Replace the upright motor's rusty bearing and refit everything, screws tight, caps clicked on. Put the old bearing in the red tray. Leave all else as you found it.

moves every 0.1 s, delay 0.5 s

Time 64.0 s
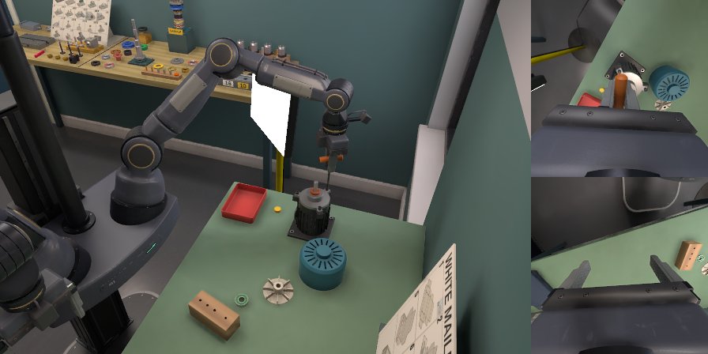C539 R405669343500600500552500585110e339583376 L546680481500600500518500402015e473608508

L499500500500500500500
L499500500500496500500
L499500500500475500500
L499500500500453500500
L499500500500443499500
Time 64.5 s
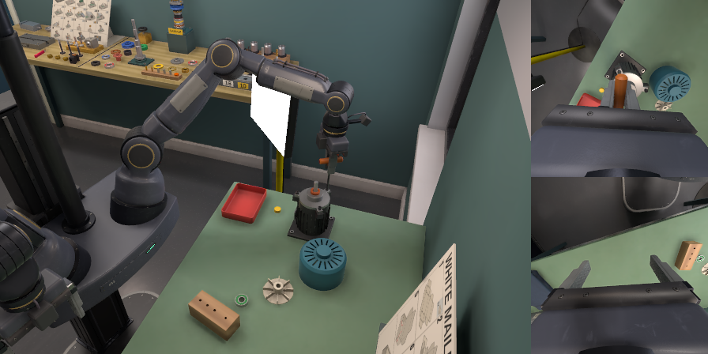C539 R405669343500600500552500585110e339583376 L546681481500600500518500402015e474609508

L499500499500441500500
L499500499500439500500
L499500499500440500500
L499500500500440499500
L499500500500440499500
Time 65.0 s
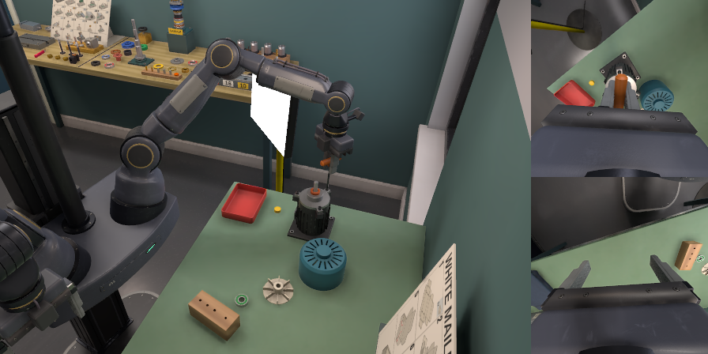C539 R405669343500600500552500585110e339583376 L546681481500600500568500427015e473607505

L499500500499440500500
L499500500499440500500e500498494
L499500499500441500500
L499500499500439500500
L499500500500441499500
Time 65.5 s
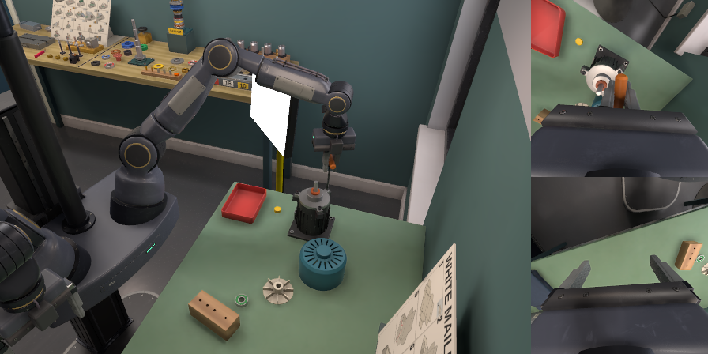C539 R405669343500600500552500585110e339583376 L546681481500600500596500529015e472604500

L500500500500441499500
L500500500500440500500
L500500500500440500500
L499500500500439499500
L499500500500441499500
